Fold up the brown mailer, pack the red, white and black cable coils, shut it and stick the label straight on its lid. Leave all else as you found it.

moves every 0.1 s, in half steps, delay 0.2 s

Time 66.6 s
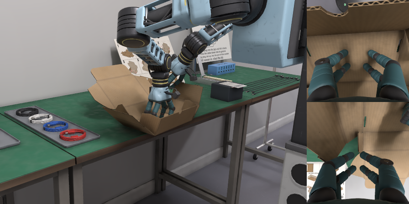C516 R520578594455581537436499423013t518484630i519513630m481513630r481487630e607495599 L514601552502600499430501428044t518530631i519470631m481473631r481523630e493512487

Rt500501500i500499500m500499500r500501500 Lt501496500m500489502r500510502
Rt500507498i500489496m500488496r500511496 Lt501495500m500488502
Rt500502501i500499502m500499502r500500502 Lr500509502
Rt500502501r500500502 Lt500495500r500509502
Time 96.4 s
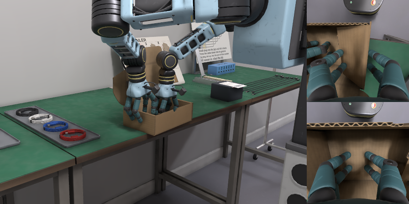C516 R519600564501600499436500423030t519477631i519523631m481523631r481478631e580504582 L497593538511598514437518424051t518529631i519462631m481466632r481529631e480504465

L498516499490498509500t500493499i500505499m500510498r500490498
Rm500509503r500499502
Lt500494499i500506499m500510498r500491498
Rr500498502 L500502500499500502500t500495499i500506499m500509499r500492498
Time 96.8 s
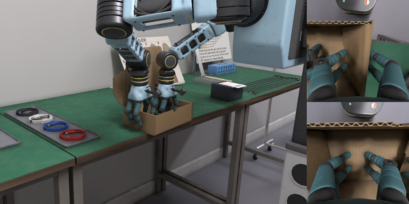C516 R519600564501600498436500423030t519477631i519523631m481523631r481478631e580504582 L497596538505600506436508423042t518526630i519469631m481469631r481526631e481505469

L499502502t500495499i500506499m500509499r500492498
Lt500495499i500506499m500509499r500491498
Lt500491499i500509499m500512498r500487497
Lt500490498i500509498m500512497r500486496
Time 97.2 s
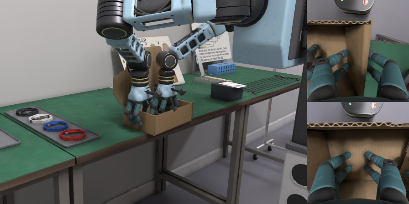C516 R519600564501600499436500423030t519477631i519523631m481523631r481477631e580504582 L497597537503600505437506423034t518523630i519474630m481474630r481523630e481505469

Rm500510502 Lt500493499i500505499m500508498r500488497
Lt500496499i500499500m500503499r500493498
Rr500499501 Lt500498500i500495501m500498500r500496499
Lt500497500i500496501m500499500r500495499
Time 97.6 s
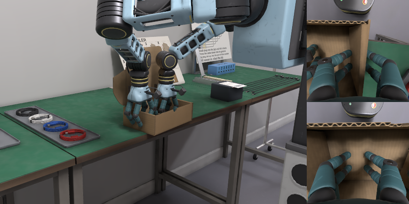C516 R519600564501600499436500423030t519477631i519523631m481522631r481477631e580504582 L496597537503600505437506423025t518520630i519479629m481480629r481520630e481505469

L504504506498500499500t500488496i500512496m500513496r500481493
Rm500511502 L503508503497500501500t500487495i500515495m500516495r500479492
L503508503501500498500t500484494i500517494m500519494r500476491
L503504503507500494500t500485495r500477491
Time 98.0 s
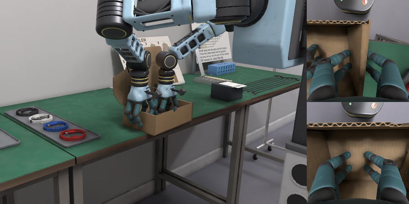C516 R519600564501600499436500423030t519477631i519523631m481522631r481477631e580504582 L496597537503600504437505423023t518519630i519481629m481481629r481519630e481505469

L501502503513500490500t500484495i500514496m500517494r500476490
L500502500514502488500i500515495m500518493r500475489e493500471
L500500500516502487500t500484494i500516494m500519492
Ri500500499m500512502 L500500500514500486500t500484494i500518492m500521491r500475488
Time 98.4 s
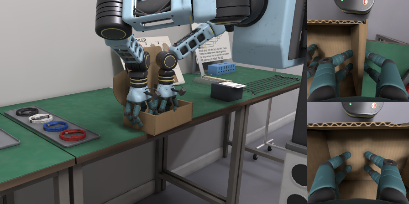C516 R519600564502600499436500423030t519477631i519523631m481522631r481477631e580504582 L496597536506600508437510423018t518517629i519483628m481483629r481516629e480505466

Rm500512503 L502500501514500488500i500519491m500522490
L501500503513500490500t500485493i500518491m500521490r500475487
L503498503512500492500t500484493i500517492m500519491r500474486
Rm500513503 L503498503509500493500t500483492i500516492m500519491r500473485
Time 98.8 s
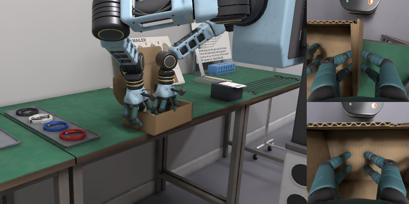C516 R519600564502600499436500423030t519477631i519523631m481522631r481477631e580504582 L495597535512598515437519424005t518511628i519490626m481490627r481511628e480506461

Ri500500501 Lt500482492i500518491m500520490r500472484
L504498506i500520490m500522488
Rm500513503 L506500507491500505500t500483491i500522488m500524486r500472483
L507504509479500515500t500482491i500523487m500526485r500471482
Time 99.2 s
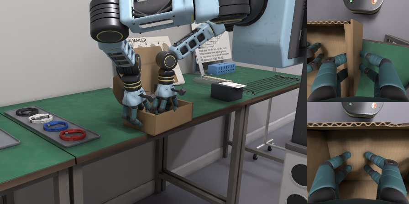C516 R519600564502600499436500423030t519477631i519523631m481522631r481477631e580504582 L495597535515597519438524425004t518509628i519489627m481489628r481509628e479506459

L507506509468500524500t500481490i500524486m500527484r500470481
Rm500514503 L507508509466500529500t500485492i500520488m500522487r500475485
L506510507473500523500t500494497i500508496m500509496r500490495
Lt500501500i500498501m500498501r500501500
